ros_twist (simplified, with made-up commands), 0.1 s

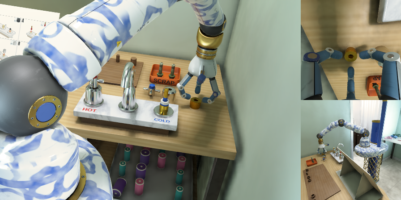R 573 -295 884, 0 1 -100, 58 81 1, 46, tips 0 -31 132, 27 15 133, -27 15 132. Base. Camera -282 -191 1372, 85 4 -52, 11 -99 10

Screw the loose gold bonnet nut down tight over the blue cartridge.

twist: {linear: {x: 0.002, y: -0.001, z: -0.070}, angular: {x: 0.00, y: 0.00, z: 0.00}}
gripper: {position: 0.043}
thumb: {thumb_x: 0.000, thumb_y: 0.015, thumb_z: -0.007}
index: {index_x: -0.023, index_y: -0.011, index_z: -0.001}
middle: {middle_x: 0.020, middle_y: -0.011, middle_z: 0.001}
cmd_vel: {linear: {x: 0.000, y: 0.000}, angular: {z: 0.00}}
